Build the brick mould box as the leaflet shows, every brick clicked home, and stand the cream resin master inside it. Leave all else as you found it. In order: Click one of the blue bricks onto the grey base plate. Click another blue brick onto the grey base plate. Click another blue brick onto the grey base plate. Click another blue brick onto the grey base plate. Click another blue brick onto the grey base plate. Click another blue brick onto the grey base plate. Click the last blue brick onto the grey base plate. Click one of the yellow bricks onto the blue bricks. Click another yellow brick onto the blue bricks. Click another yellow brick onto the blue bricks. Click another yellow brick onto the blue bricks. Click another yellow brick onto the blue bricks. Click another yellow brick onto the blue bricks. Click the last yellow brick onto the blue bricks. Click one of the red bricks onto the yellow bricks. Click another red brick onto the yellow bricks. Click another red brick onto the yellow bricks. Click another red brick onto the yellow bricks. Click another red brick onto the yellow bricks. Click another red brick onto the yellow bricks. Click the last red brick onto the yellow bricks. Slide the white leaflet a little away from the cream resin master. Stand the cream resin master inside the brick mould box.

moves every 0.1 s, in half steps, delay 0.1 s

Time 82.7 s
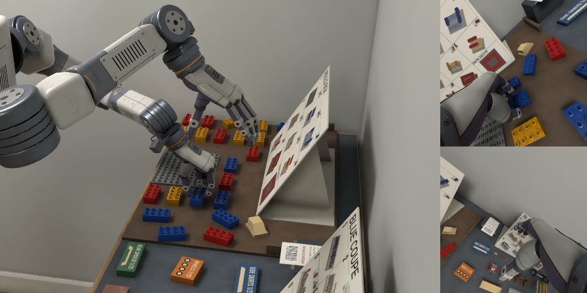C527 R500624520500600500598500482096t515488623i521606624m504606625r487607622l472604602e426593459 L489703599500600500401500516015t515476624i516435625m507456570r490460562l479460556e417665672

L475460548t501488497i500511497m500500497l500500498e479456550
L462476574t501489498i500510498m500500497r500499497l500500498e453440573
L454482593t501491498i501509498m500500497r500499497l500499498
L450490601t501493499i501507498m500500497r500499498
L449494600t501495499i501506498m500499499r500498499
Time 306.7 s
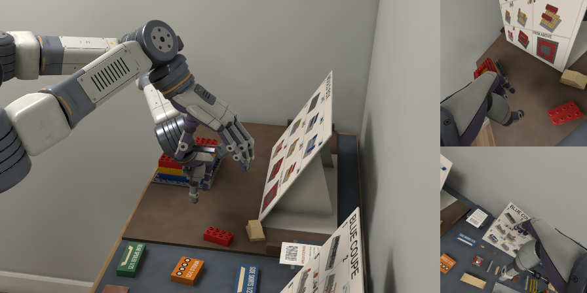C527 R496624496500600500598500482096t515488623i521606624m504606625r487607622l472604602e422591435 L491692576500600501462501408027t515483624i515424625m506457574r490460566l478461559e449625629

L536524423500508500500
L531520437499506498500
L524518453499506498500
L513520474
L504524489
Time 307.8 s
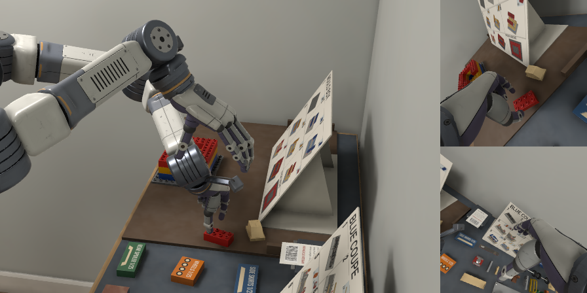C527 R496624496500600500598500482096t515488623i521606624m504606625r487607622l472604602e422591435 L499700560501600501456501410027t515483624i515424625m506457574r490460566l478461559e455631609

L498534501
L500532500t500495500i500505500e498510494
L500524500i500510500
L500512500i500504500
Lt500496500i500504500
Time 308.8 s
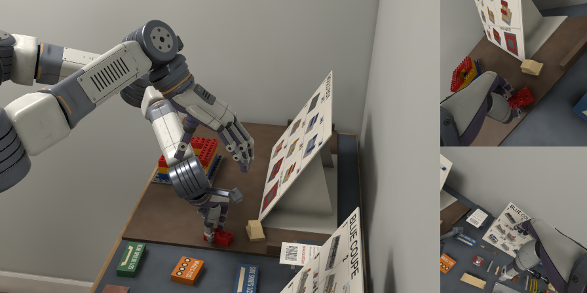C527 R496624496500600500598500482096t515488623i521606624m504606625r487607622l472604602e422591435 L499707560500600500456500410016t515475624i515432625m506457574r490460566l478461559e454634608

Lm500500497l501499497
L500494500t503473490i502528489m500500497r500500497
L500468500t507469488i493530486m500500497l500500498
L499440506t512469488i492532485m500500497r500500497l500500498
L496436527500498500500t514468487i496534483m500500497r500500497l500500498
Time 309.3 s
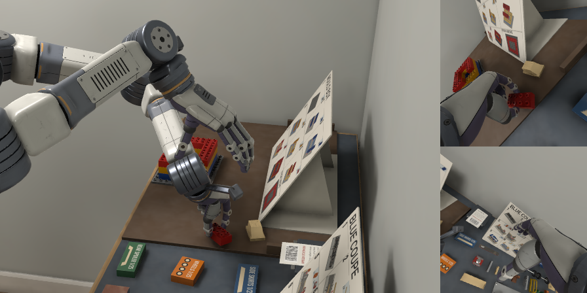C527 R496624496500600500598500482096t515488623i521606624m504606625r487607622l472604602e422591435 L499703560500600500456500410011t509471623i523434625m506457569r490460562l479460556e454633609

L487450551500494500500t514471489i501530487m500500497l500499498e494466553
L483464578500490500500t508476492i503523492m500500497r500499497l500499498
L481466595500490500500t500483495i502515496m500500497l500499498
L479466604498490501500t496488497i502511497r500499498l500499498
L475468607498488501500t495492498i501508498m500499498r499499498
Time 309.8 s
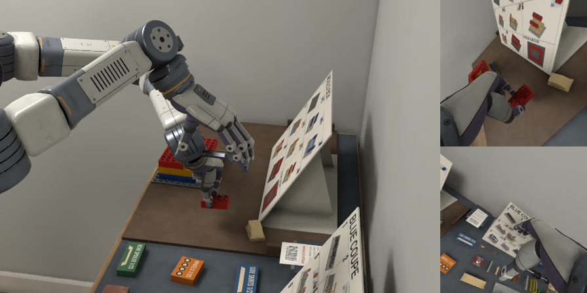C527 R496624496500600500598500482096t515488623i521606624m504606625r487607622l472604602e422591435 L495691577501600500461500408013t522473624i515433625m506457564r490459558l479459552e451626624

L475472607501488502500t496495499i501506499e455478587
L475476607501488502500t498492498i501508498r499499499e449478584
L477480606501488502500t499487497i502513497r500499500e446480579
L475488607500488500500t500484496i502517495e440484576
L478498600500490500500t500483496i503518495
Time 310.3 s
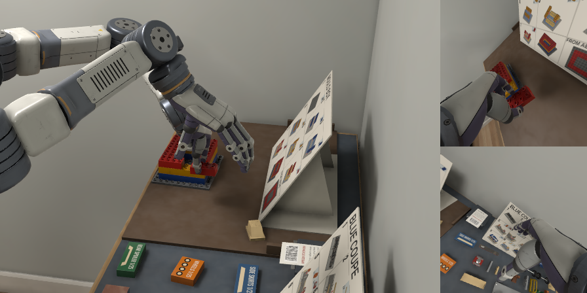C527 R496624496500600500598500482096t515488623i521606624m504606625r487607622l472604602e422591435 L488685604500600499471499404015t517474624i515433625m506456563r490458556l478458551e439620646

L480506593500490500500m500499500r500499499
L484510577501490502500i503517495
L486512560503492500500t500484496i503516496
L492516532t500486496i502514496
L498522510t500487496
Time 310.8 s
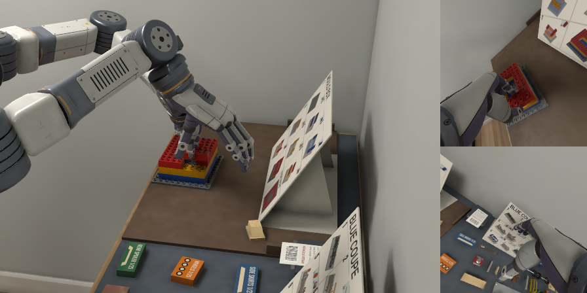C527 R496624496500600500598500482096t515488623i521606624m504606625r487607622l472604602e422591435 L483687624500600500479500402015t517474624i515433625m506455563r490457556l478458551e426619659

L501516502t499488497i501513497
Li502512497
Lt499486496i502514496
hold
Lt501487497i502514496
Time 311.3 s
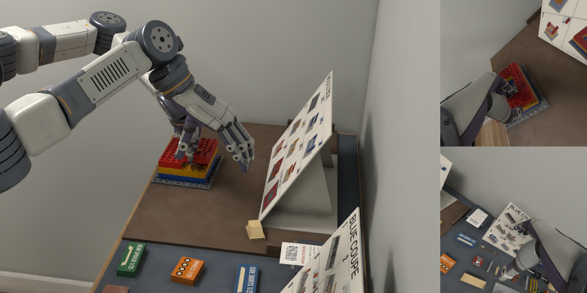C527 R496624496500600500598500482096t515488623i521606624m504606625r487607622l472604602e422591435 L483689624500600500479500402015t515474624i515433625m506455563r490457556l478458551e425620659

L500504500
L502510499500504503500t501485497i502515496
L500516500501504504500t501485496
L498520504
L495522507t501486496
L492522506i502514496
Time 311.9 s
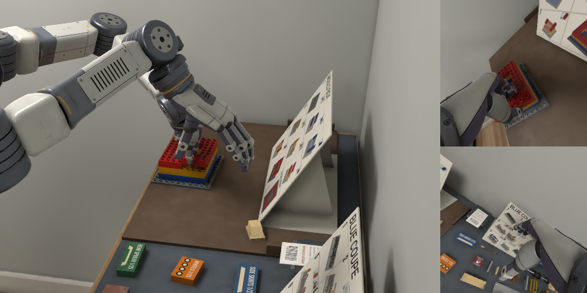C527 R496624496500600500598500482096t515488623i521606624m504606625r487607622l472604602e422591435 L483692624498600500477500403015t516474624i515433625m506455563r490457556l478458551e425621659

L495518507t500487497i502513496
L498510510
L499506508t500485496i502514496
L500508503t501480494i503517495
L500510500t502471490i505525491
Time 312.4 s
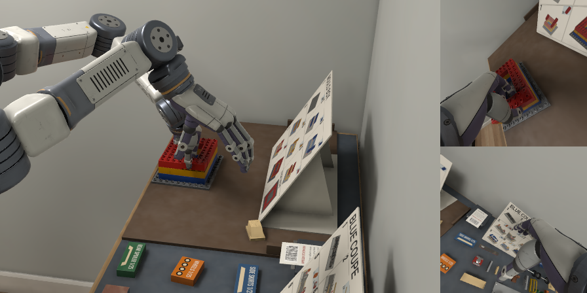C527 R496624496500600500598500482096t515488623i521606624m504606625r487607622l472604602e422591435 L483695626499600500477500403016t516475624i515434625m506455563r490457556l478458551e425622659

L500510500t503465486i506532486
L500512500t503465486
L502514499i503533485
L500522500
L498536501e506502495
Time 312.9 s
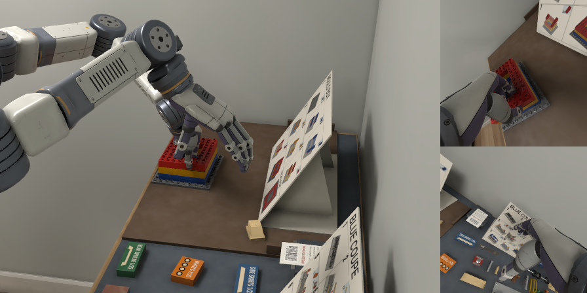C527 R496624496500600500598500482096t515488623i521606624m504606625r487607622l472604602e422591435 L483696626499600501477500403014t516473624i515434625m506455563r490457556l478458551e425622659

L500542500e506504495
hold
hold
L500518500
hold
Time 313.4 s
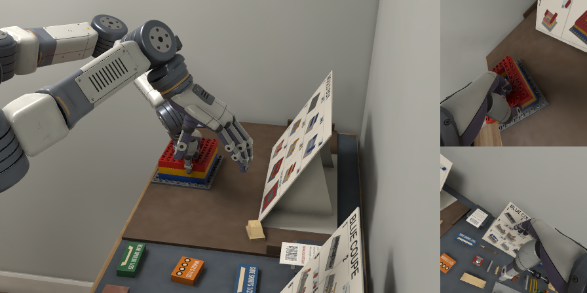C527 R496624496500600500598500482096t515488623i521606624m504606625r487607622l472604602e422591435 L483699626499600501477500403014t515473624i516434625m506455563r490457556l478458551e426623658

Lt502474491i503526490
L500514500t501491498i501509498
L500512500t500501500i501499500
L498504501t500503500i501497500
L498492501t500505500i501496500
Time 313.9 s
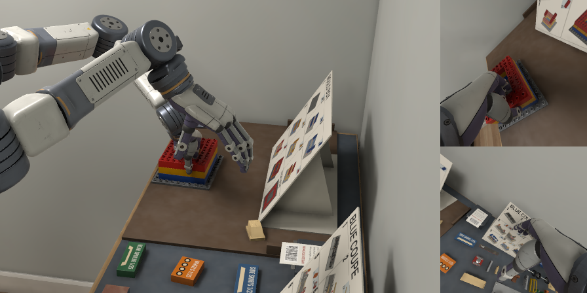C527 R496624496500600500598500482096t515488623i521606624m504606625r487607622l472604602e422591435 L483700625499600501477500403015t515474624i515432625m506455563r490457556l478458551e426623658

L501458502t500510500i500491500m500501505r500502503l500501502
L502434496i500490500m500502507r500503504l500502505
L502446470497500497500t500505500i499495500m500502507r500501505l500501504
L503476449i499500500m500500506r500501503
L503504456499500498500t500499500m500500505r500500502l501501503
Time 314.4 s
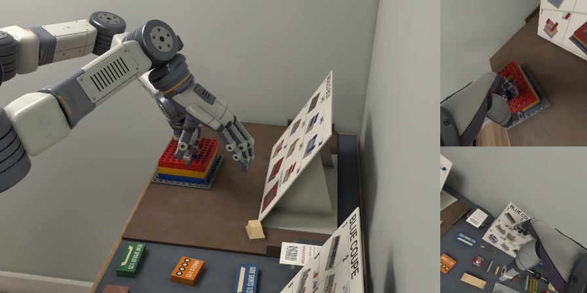C527 R496624496500600500598500482096t515488623i521606624m504606625r487607622l472604602e422591435 L483690624499600500477500403030t515484624i516421625m506457569r490459560l478460555e425620659

L505516481r500500502
L502522499r500500502l501501503
L498524501r500500502
L498528501r500500502l500500502
L498538501r500500502
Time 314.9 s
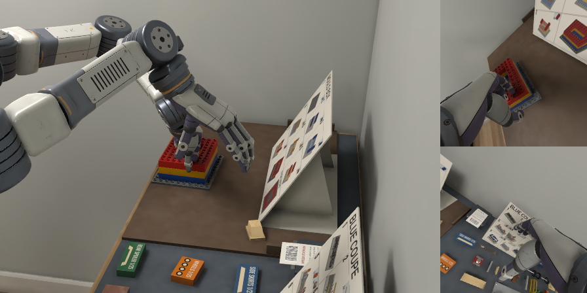C527 R496624496500600500598500482096t515488623i521606624m504606625r487607622l472604602e422591435 L484693618501600500477500403027t515483624i515425625m506457574r490459563l479461558e429622656

L498538501i500499501r500500502e502504499
hold
hold
L500536503494502505500i501499502
hold
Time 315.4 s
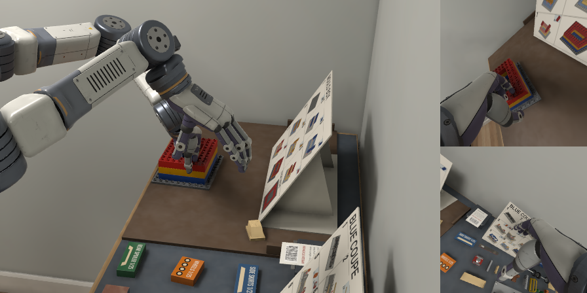C527 R495623496500600500598500482096t515488623i521606624m504606625r487607622l472604602e422591435 L484693618503600502478503403027t515483624i515424624m506457574r490459566l478461560e430622655

Li501498503
L500524503
L500506503i501497502
L501492504
L501484504
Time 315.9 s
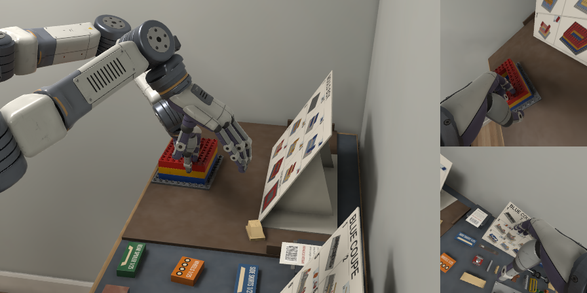C527 R495624496500600500598500482096t515488623i521606624m504606625r487607622l472604602e422591435 L483693618502600502477502403027t515483624i515424626m506457574r490459566l478461560e429622656

L500482503
L497490500
L490498500i500501499
L478500505i499502499
L475504507
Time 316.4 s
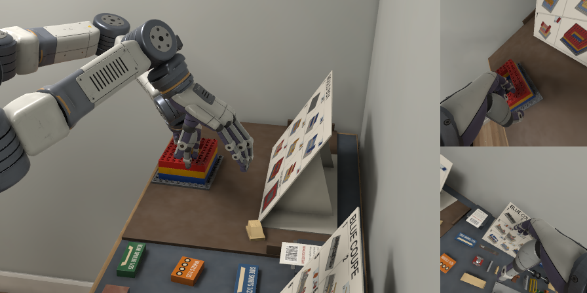C527 R496623496500600500598500482096t515488623i521606624m504606625r487607622l472604602e422591435 L483690618501600499477500403028t515483624i516422627m506457574r490459566l478461560e428621657

L485510504
L496518501
L502522499
L502528499
L500538500
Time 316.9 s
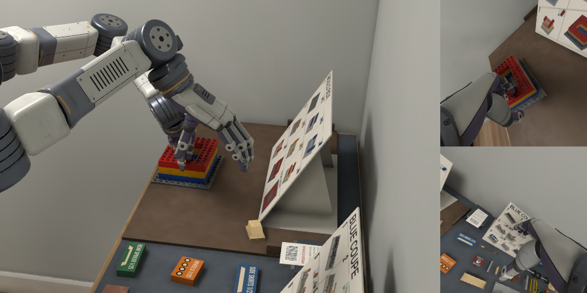C527 R496624496500600500598500482096t515488623i521606624m504606625r487607622l472604602e422591435 L480693619501600499477500403027t515483624i515424626m506457574r490459566l478461560e426622658

L498544501i501499500
hold
L500542503i502500501
hold
Li502500502
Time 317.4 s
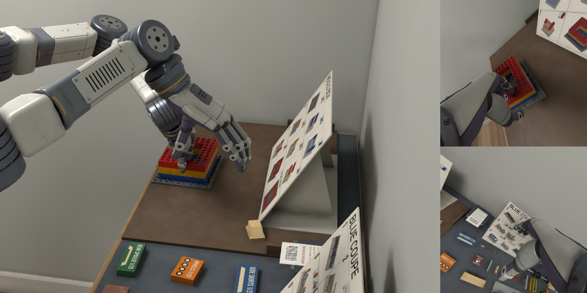C527 R495623495500600500598500482096t515488623i521606624m504606625r487607622l472604602e422591435 L480693619503600503477504403028t515483624i514424624m506457574r490459566l478461560e427623657

L500536503
L500518503i502500503e497494503
L501496502
L501486502
L504480499
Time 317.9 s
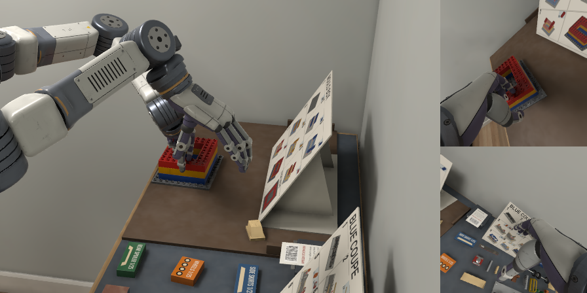C527 R496624496500600500598500482096t515488623i521606624m504606625r487607622l472604602e422591435 L479693619502600502477502403028t515483624i515424626m506457574r490459566l478461560e427621658

L512478483498510501500
L521482463498520501500i500499499
L532488444498530501500i499500499
L542490433500536500500i499500499
L547492427500540500500
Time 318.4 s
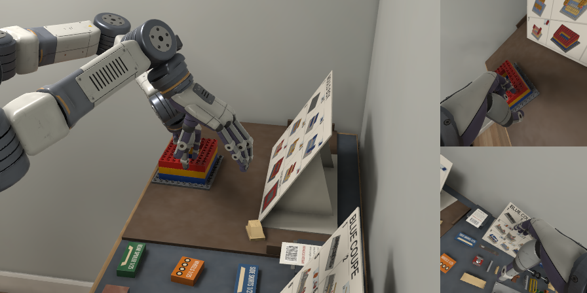C527 R496623496500600500598500482096t515488623i521606624m504606625r487607622l472604602e422591435 L483688613500600499465499406028t515483624i516424626m506457574r490459566l478461560e430620656

L547492424499540498500e539496459
L547494424499542498500e536490461
L547496427500540500500
L549498427500542500500
L552500428500542500500
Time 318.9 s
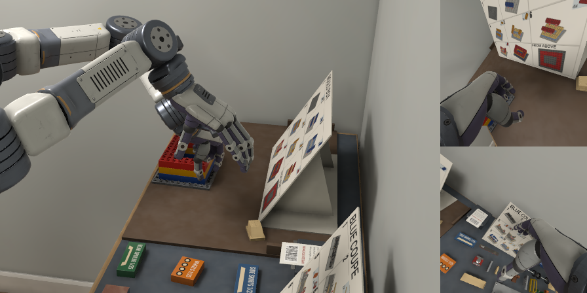C527 R496624496500600500598500482096t515488623i521606624m504606625r487607622l472604602e422591435 L496687594500600500435500424027t515483624i515424626m506457574r490459566l478461560e439619646

L552502428499540498500
L551504429499540498500
L552506430499540498500
L553506432499540498500e523498458
L556506432499542498500
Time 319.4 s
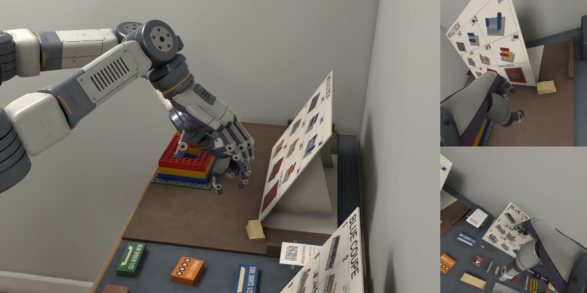C527 R496624496500600500598500482096t515488623i521606624m504606625r487607622l472604602e422591435 L509687576499600500412499452027t515483624i515424626m506457574r490459566l478461560e446620635

L559508433499542498500
L558510435500540500500
L561512438500540500500
L562512446499538498500
L559514452499536498500e516508449
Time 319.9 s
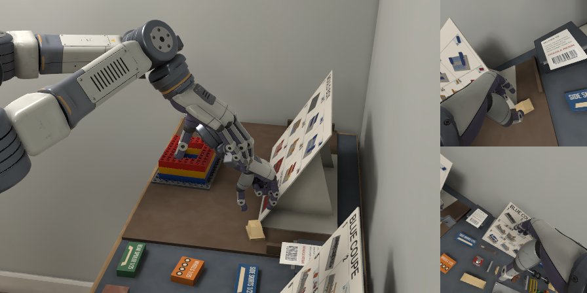C527 R496624496500600500598500482096t515488623i521606624m504606625r487607622l472604602e422591435 L524689559499600500401499486027t515483624i515424626m506457574r490459566l478461560e452622622

L552512466499528498500
L544510478499522498500
L527506502499512498500
L513502523
L506500533
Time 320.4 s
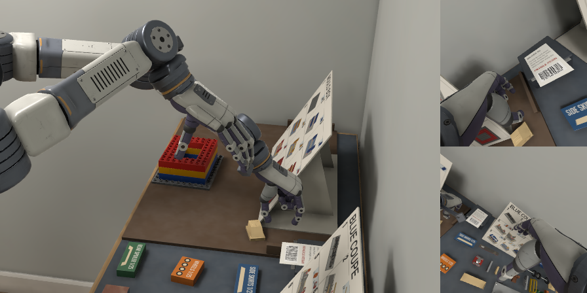C527 R496624496500600500598500482096t515488623i521606624m504606625r487607622l472604602e422591435 L536692552499600500400499510027t515483624i515424626m506457574r490459566l478461560e455624613

L506500533500500500500
L507500531
L507500528
L507500528
L505500529
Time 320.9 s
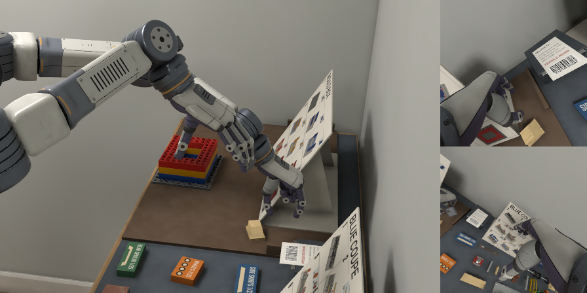C527 R496624496500600500598500482096t515488623i521606624m504606625r487607622l472604602e422591435 L538692560500600500401500510027t515483624i515424626m506457574r490459566l479461560e454624617

L506500526
L505500522
L503502513
Ll501500500
hold
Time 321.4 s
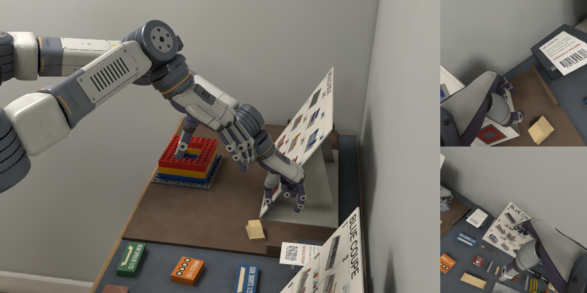C527 R496624496500600500598500482096t515488623i521606624m504606625r487607622l472604602e422591435 L539692565500600500401500510027t515483624i515424626m506457574r490459566l479461560e453624620

L500500500l501500499
hold
hold
L494500487e502492496
L488500476
L480500478504494499500l500500501
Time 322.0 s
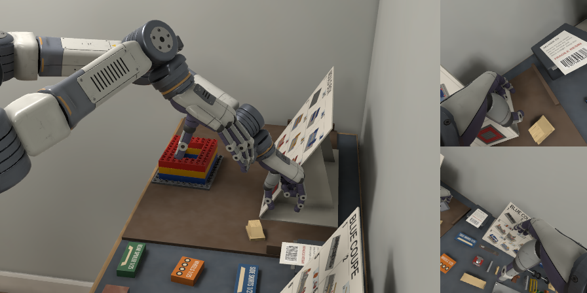C527 R496624496500600500598500482096t515488623i521606624m504606625r487607622l472604602e422591435 L539692565500600500400500510027t515483624i515424626m506457574r490459566l479461559e453624620

L471504493510486500500
L464506500513482500500
L464506503513482500500
L464510503513482500500
L466514502513484500500
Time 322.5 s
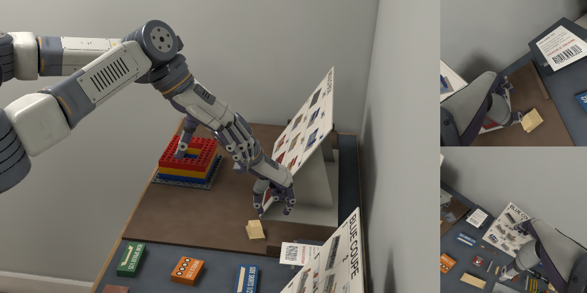C527 R496624496500600500598500482096t515488623i521606624m504606625r487607622l472604602e422592435 L531693563500600507400500499027t515483624i515424626m506457574r490459566l479461560e453623619

L466516502511484501500
L468516502511484501500
L478520502507488502500
L490522500504496502500
L497518500
